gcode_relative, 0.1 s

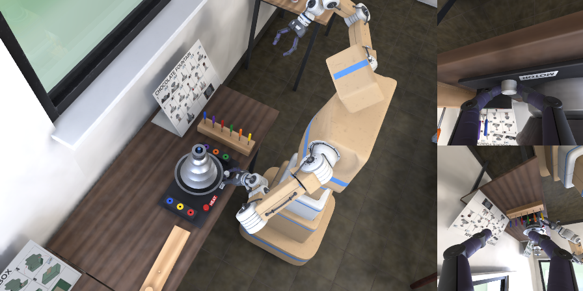R 400 -301 376, 32 55 -77, -86 50 0, 65, tips 0 -41 146, 0 40 147. L 366 253 30, 69 -19 -70, 27 96 0, 20, tips 0 17 144, 0 -19 146. Base. Camera 104 993 1647, 20 -46 -87, -88 -48 5

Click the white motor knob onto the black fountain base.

T1 G91 G1 X0.0 Y0.0 Z0.0 A0.0 B0.0 C0.0 S65.7
T2 G91 G1 X-0.3 Y-0.1 Z-3.5 A0.0 B0.0 C0.0 S4.1
